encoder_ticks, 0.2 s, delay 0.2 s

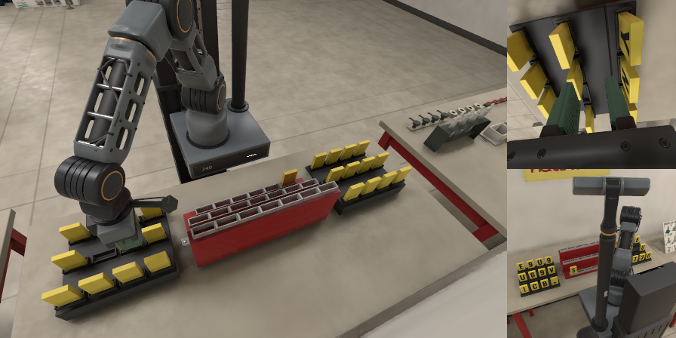R joints 39 23 101 0 57 -127, 417 -284 149, 0 0 -100, 100 -4 0, 32. Torso joints 473. Base. Camera 730 -173 658, -57 32 -76, 42 91 6
2487,2307,3192,2050,2692,608,32,473,0,0,2048

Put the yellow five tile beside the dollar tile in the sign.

2556,2478,2919,2047,2790,540,32,473,0,0,2048
